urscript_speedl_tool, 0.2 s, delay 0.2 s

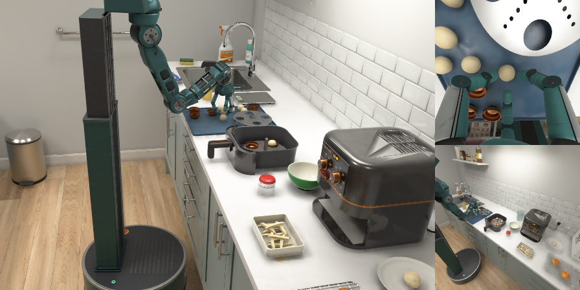R 70 821 2062, 0 100 0, -30 0 -95, 39, tips 0 -28 152, 24 14 152, -24 14 153. Base. Camera 878, 2 44 90, 100 -5 0

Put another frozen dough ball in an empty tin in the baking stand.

speedl(in_tool([0.002, -0.003, 0.063, 0.00, 0.00, 0.00]), a=5)
rq_move(188)
set_thumb([0.000, 0.000, 0.000])
set_index([0.000, 0.000, 0.000])
set_middle([0.000, 0.000, 0.000])
set_base([0.000, 0.000, 0.00])
